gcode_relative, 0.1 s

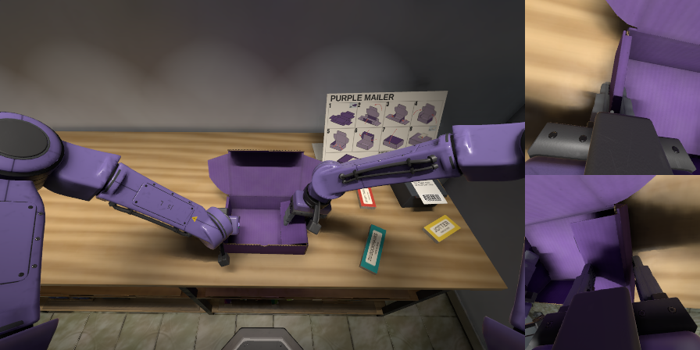R 449 -104 67, 1 23 -97, -2 -97 -23, 60. L 465 111 24, 51 -1 -86, -2 -100 0, 13. Base. Head 0 50. Camera 126 0 665, 64 0 -77, 0 -100 0

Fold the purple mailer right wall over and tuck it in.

T1 G91 G1 X0.5 Y-2.9 Z-9.3 A-2.9 B0.2 C0.0 S56.5
T2 G91 G1 X0.0 Y0.0 Z0.0 A0.0 B0.0 C0.0 S3.8
